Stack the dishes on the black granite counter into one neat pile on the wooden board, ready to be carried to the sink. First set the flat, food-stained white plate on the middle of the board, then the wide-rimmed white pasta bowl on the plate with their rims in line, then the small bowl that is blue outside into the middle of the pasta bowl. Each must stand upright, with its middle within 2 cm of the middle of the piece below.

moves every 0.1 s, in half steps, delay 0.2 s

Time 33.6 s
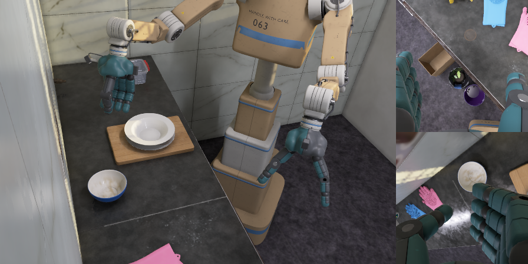C540 R442705522491591459519542589032t500470680i543528684m514528684r486528684l457528684e487671620 L592711443485586452407505537157t500597680i543407683m514407683r486407683l457407683e639675547

R505550503e509534487 L504552505e489532498
R504544505e507530485 L504544505e489528495
R502538504e505526484 L502538504e489524495
R503536502e505526484 L502538504e489524495
R503538502e505526484 L503540502e489526495
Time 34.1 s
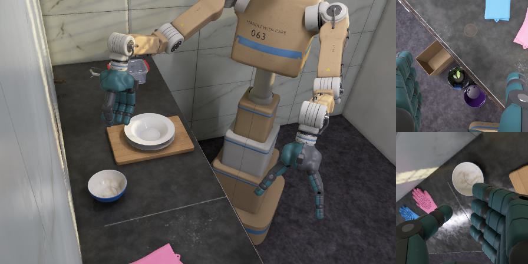C540 R442719522491591459519542589032t500470680i543528684m514528684r486528684l457528684e487684620 L592725443485586452407505537157t500597680i543407683m514407683r486407683l457407683e639688547

R505540503e505530484 L505540503e489528495
R504540505e505530484 L504540505e489528495
R504536505e504528486 L502538504e489526495
R502536504e505528484 L502540504e489526495
R502536504e505528484 L502538504e490526494
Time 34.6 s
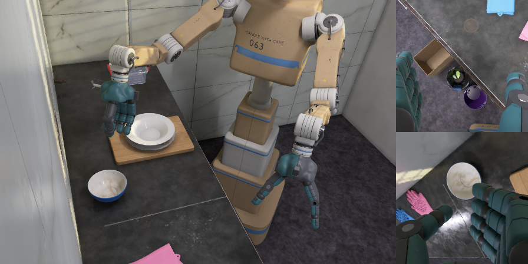C540 R442731522491591459519542589032t500470680i543528684m514528684r486528684l457528684e487696620 L592737443485586452407505537157t500597680i543407683m514407683r486407683l457407683e639700547

R503540502e505530484 L504538505e490528494
R503540502e505530484 L503538502e490528494
R505540503e504532486 L503542502e490530494
R504538505e504532486 L502540504e490530494
R502538504e504532486 L504538505e490530494
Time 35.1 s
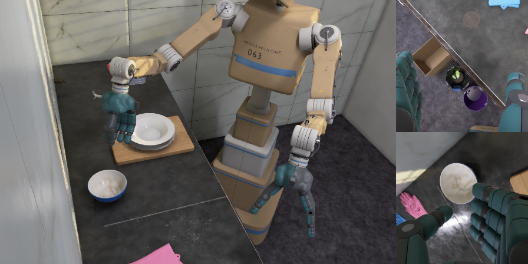C540 R442743522491591459519542589032t500470680i543528684m514528684r486528684l457528684e487708620 L592748443485586452407505537157t500597680i543407683m514407683r486407683l457407683e639712547

R502542504e504532486 L504540505e492532495
R503542502e504532486 L502542504e490532494
R505540503e504534486 L502542504e490530494
R504536505e504532486 L503538502e490530494
R502536504e503532488 L503536502e490530494
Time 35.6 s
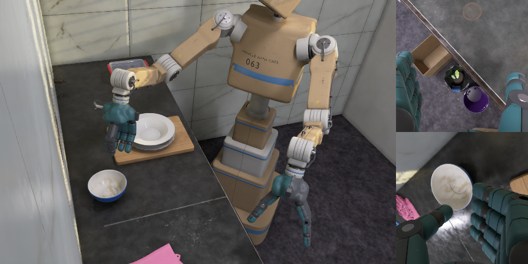C540 R442755522491591459519542589032t500470680i543528684m514528684r486528684l457528684e486720620 L592761443485586452407505537157t500597680i543407683m514407683r486407683l457407683e639725547

R503538502e504532486 L502538504e490532494
R503536502e504532486 L502538504e490532494
R503530502e501530487 L503532502e491530492
R503522502e501526484 L503520502e492524490
R503512502e502512485 L502512504e491512492
